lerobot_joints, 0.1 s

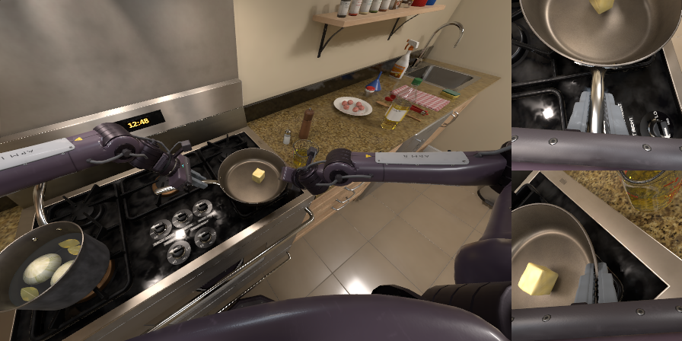R joints 96 62 -119 121 -32 -40 -30, 538 -206 1017, 68 8 -73, -22 -92 -31, 4. L joints 100 47 -112 97 -44 21 -116, 536 105 1047, 8 -54 -84, -99 -14 0, 18. Torso joints 836. Base. Head -10 49. Camera 134 -14 1544, 65 -12 -75, -17 -98 0
{"right_j1.pos": 95.7, "right_j2.pos": 62.1, "right_j3.pos": -119.4, "right_j4.pos": 120.7, "right_j5.pos": -31.8, "right_j6.pos": -39.5, "right_j7.pos": -29.7, "right_grip.pos": 3, "left_j1.pos": 99.6, "left_j2.pos": 47.3, "left_j3.pos": -112.3, "left_j4.pos": 96.9, "left_j5.pos": -44.2, "left_j6.pos": 21.0, "left_j7.pos": -116.0, "left_grip.pos": 16, "t1.pos": 836.1, "forward.pos": 0.0, "left.pos": 0.0, "turn_left.pos": 0.0, "pan.pos": -10.0, "tilt.pos": 48.7}

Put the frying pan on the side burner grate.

{"right_j1.pos": 95.2, "right_j2.pos": 63.2, "right_j3.pos": -120.1, "right_j4.pos": 120.8, "right_j5.pos": -28.3, "right_j6.pos": -38.8, "right_j7.pos": -32.7, "right_grip.pos": 40, "left_j1.pos": 99.5, "left_j2.pos": 47.0, "left_j3.pos": -112.4, "left_j4.pos": 96.6, "left_j5.pos": -44.1, "left_j6.pos": 21.2, "left_j7.pos": -116.5, "left_grip.pos": 40, "t1.pos": 836.0, "forward.pos": 0.0, "left.pos": 0.0, "turn_left.pos": 0.0, "pan.pos": -10.2, "tilt.pos": 48.7}
